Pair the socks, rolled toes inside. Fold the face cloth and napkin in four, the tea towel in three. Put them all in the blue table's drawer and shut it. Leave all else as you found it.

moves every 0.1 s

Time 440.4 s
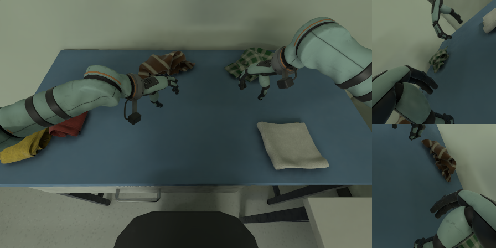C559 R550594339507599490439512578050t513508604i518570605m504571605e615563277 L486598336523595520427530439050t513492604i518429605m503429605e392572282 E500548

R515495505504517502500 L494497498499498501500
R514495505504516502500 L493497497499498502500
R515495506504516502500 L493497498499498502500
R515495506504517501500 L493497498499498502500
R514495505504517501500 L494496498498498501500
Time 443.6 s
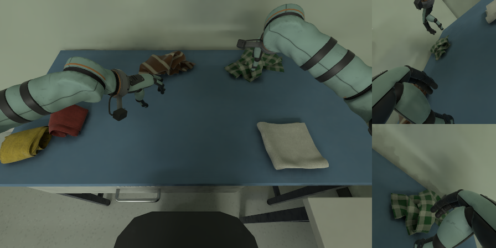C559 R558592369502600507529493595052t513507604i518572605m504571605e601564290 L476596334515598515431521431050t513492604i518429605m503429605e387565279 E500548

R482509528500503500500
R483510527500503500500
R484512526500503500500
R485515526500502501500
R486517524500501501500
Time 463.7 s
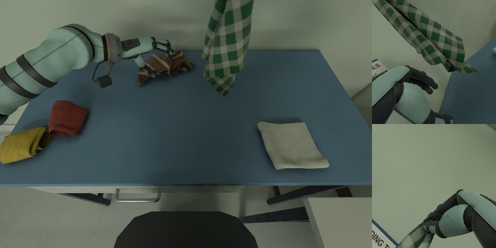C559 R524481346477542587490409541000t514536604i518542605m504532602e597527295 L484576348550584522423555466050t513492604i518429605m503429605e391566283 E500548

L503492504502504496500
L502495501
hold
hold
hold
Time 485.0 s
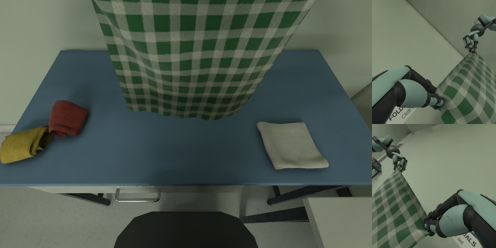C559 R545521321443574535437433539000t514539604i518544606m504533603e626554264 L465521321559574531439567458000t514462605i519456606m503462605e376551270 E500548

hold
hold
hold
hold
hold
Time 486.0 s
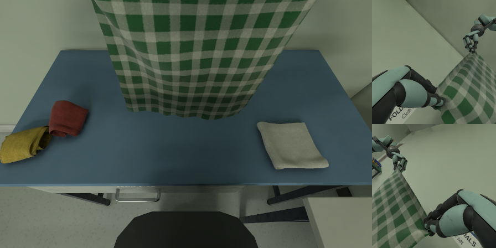C559 R545521321443574535437433539000t514539604i518544606m504533603e626554264 L465521321559574531439567458000t514462605i519456606m503462605e376551270 E500548

hold
hold
hold
hold
R501499496 L499500495500500501500
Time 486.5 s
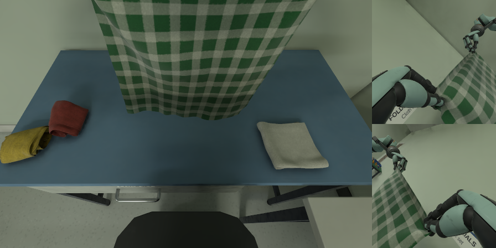C559 R545521321443574535437433539000t514539604i518544606m504533603e626554264 L465521321559574531439567458000t514462605i519456606m503462605e376551270 E500548

R501502492 L499502492501500501500
R501505488500500499500 L499505487501500502500
R501507485499500498500 L499508484501500503500
R501510484499500498500 L499511484502500503500
R501513486499500498500 L499514486502501503500
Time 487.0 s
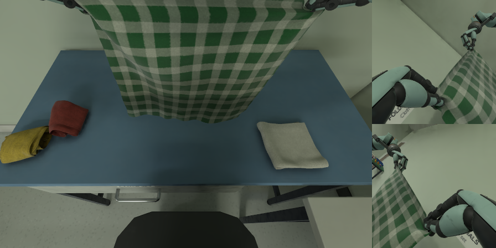C559 R545526315445576535436435540000t514539603i518544606m504533603e628556259 L465526315556576534436565459000t514462605i519456606m503462605e373552265 E500548

R501516491 L499516491
R501518497 L499518497500500501500
R501518503 L499519503e502518498
R501516508 L499517507e505518502
R501514512 L499514512500500501500e505515504
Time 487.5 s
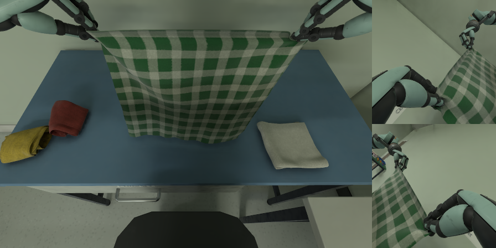C559 R545536315446576535435436541000t514539603i518544606m504533603e628564256 L465536315555576534435565460000t514462605i519456606m503462605e374560262 E500548

R501511515 L499512515
R501509517500501500500 L499510516500499500500
R501509517500502500500 L499509517
R501508517 L499509518500499500500
R501508518501502499500e492509511 L499509518500498500500
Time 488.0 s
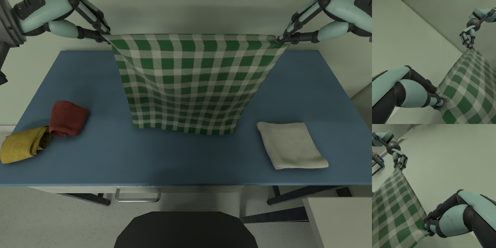C559 R545542324446576535436436542000t514539603i518544606m504533603e625569260 L465543324554577535435564459000t514462605i519456606m503462605e377565266 E500548

R501509518 L499509517500498500500
R501510517500501500500 L499510516
R501510516500501500500 L499511516500499500500
R501511515500502500500 L500512515500498500500
R500511515 L500512515
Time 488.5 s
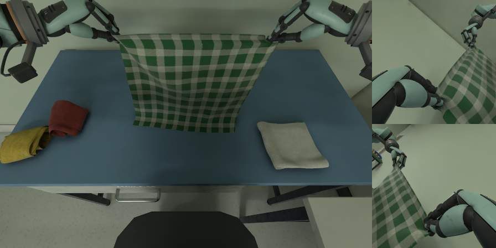C559 R545549334447577536437436544000t514539603i518544606m504533602e621573264 L465549334553577537437564457000t514462605i519456606m503462605e380570269 E500548

R500512515501502499500 L499512515500499501500
R501512516 L499512515500498501500
R501512516500501499500 L499513515
R500512515500502499500 L499513515500499500500
R500512515 L499513515499499500500
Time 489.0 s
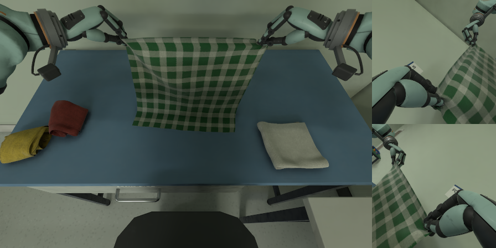C559 R545556342448577537437436545000t514539603i518544606m504533602e617577267 L465556342551577538437564456000t514462605i519456606m503462605e384574271 E500548

R501512515500502500500 L500513514499498500500
R501512515 L500513514500498501500e511511505
R500513514500501499500 L499513514
R500513514500502499500 L499513514500499501500
R500513514500502499500 L500513514500498500500
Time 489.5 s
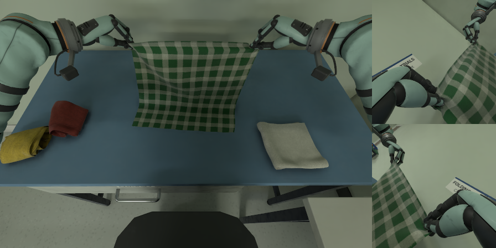C559 R545565351450577539439437547000t514539603i518544606m504533602e613581269 L465565351550578538438563453000t514462605i519456606m503462605e389579273 E500548

R500513514 L500513514500498500500
R500513514500502499500 L500514514499498501500
R501513514e488508507 L499514514
R501513514500502499500 L499513513500499501500
R500512513 L500512512
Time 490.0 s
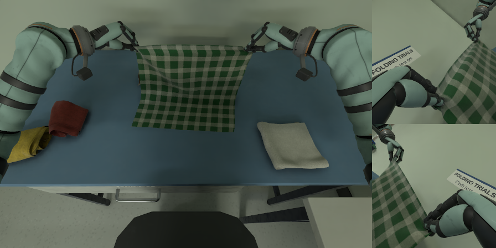C559 R545573359452578540439438549000t514539603i518544606m504533602e607585272 L465573359548578539438562451000t514462605i519456606m503462605e394582276 E500548

R500508509500501499500 L500509508500499500500
R500505506 L500506505
L499503502
hold
Ri496475487
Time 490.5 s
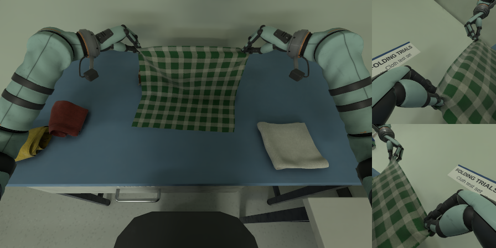C559 R545576362453579540439438550000t515539603i519545606m504532602e605586273 L465576363547578540439562451000t514462605i519456606m503462605e396584276 E500548

hold
R500498500500500500500
L500498499499500500500
R500498499
hold
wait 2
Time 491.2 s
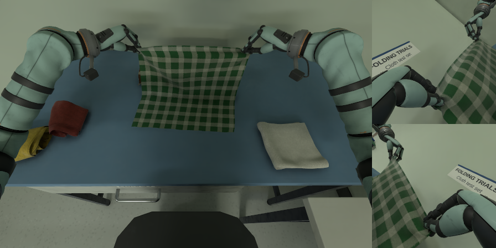C559 R545576362453579540440438550000t515539603i519545606m504532602e605586273 L465576363547579539439562450000t514462605i519456606m503462605e396583277 E500548

hold
hold
hold
hold
hold
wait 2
